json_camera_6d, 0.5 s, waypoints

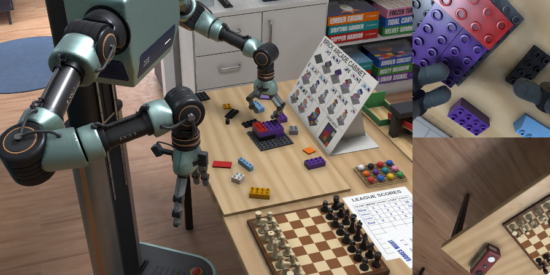R -37 137 1237, 3 84 54, 34 -52 78, 126, tips 0 -75 146, 12 74 147, -12 74 147. L 215 -86 2018, 4 84 54, -85 -25 46, 55, tips 0 37 133, 12 -36 135, -12 -35 135. Base. Camera 1107, -3 -84 -54
{"right": {"position": [-0.037, 0.137, 1.237], "rotation": [-0.939, -0.159, 0.304, 0.342, -0.518, 0.784], "gripper": 0.126, "thumb": [0.000, -0.075, 0.146], "index": [0.012, 0.074, 0.147], "middle": [-0.012, 0.074, 0.147]}, "left": {"position": [0.215, -0.086, 2.018], "rotation": [-0.522, 0.481, -0.704, -0.852, -0.254, 0.459], "gripper": 0.055, "thumb": [0.000, 0.037, 0.133], "index": [0.012, -0.036, 0.135], "middle": [-0.012, -0.035, 0.135]}, "base": [0.000, 0.000, 0.000]}

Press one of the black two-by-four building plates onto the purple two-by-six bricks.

{"right": {"position": [-0.037, 0.137, 1.237], "rotation": [-0.939, -0.158, 0.305, 0.342, -0.519, 0.783], "gripper": 0.126, "thumb": [0.000, -0.075, 0.146], "index": [0.012, 0.074, 0.147], "middle": [-0.012, 0.074, 0.147]}, "left": {"position": [0.231, -0.118, 2.073], "rotation": [0.103, 0.538, -0.837, -0.994, 0.086, -0.067], "gripper": 0.053, "thumb": [0.000, 0.036, 0.134], "index": [0.012, -0.035, 0.135], "middle": [-0.012, -0.034, 0.135]}, "base": [0.000, 0.000, 0.000]}
